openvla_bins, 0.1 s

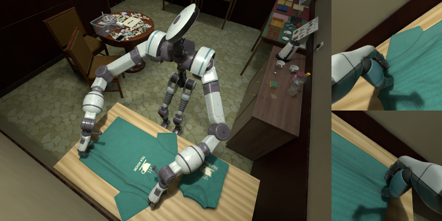R -596 313 1195, -5 57 82, -50 70 -51, 32, tips 21 32 153, 30 84 154, 6 86 154. L -73 581 1042, -4 56 83, 49 -71 51, 36, tips 21 -30 153, 30 -87 154, 6 -87 154. Base. Camera 2012, 5 -56 -83

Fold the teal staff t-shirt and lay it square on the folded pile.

128 128 128 128 128 128 0 128 133 126 128 124 127 128 126 127 128 128 128 128 128 128 0 129 120 125 128 133 126 128 131 127 128 128 128
